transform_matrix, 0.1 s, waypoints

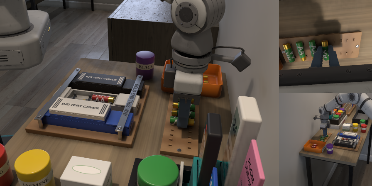R 513 -490 27, 0 0 -100, -33 -94 0, 13. Camera 350 -929 376, 14 83 -53, 99 -15 2
matrix: 0.944 -0.329 -0.005 0.513 -0.329 -0.944 0.003 -0.490 -0.005 -0.001 -1.000 0.027; gripper: 0.013

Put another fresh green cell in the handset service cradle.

matrix: 0.944 -0.331 -0.005 0.512 -0.331 -0.944 0.004 -0.489 -0.006 -0.002 -1.000 0.052; gripper: 0.000
